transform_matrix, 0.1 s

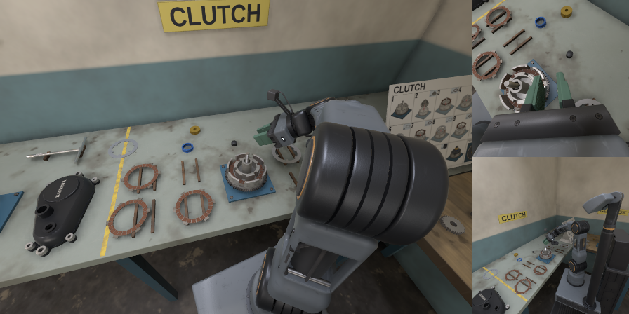R 416 -124 128, 57 55 -61, 72 -70 4, 23. Base. Head -23 46. Camera 14 135 521, 64 -28 -72, -39 -92 0
matrix: 0.403 0.716 0.571 0.416 0.462 -0.697 0.549 -0.124 0.790 0.043 -0.611 0.128; gripper: 0.023
base: 0.000 0.000 0.000
head: -0.405 0.799

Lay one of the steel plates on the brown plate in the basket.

matrix: 0.470 0.598 0.649 0.416 0.393 -0.800 0.453 -0.147 0.790 0.043 -0.611 0.118; gripper: 0.030
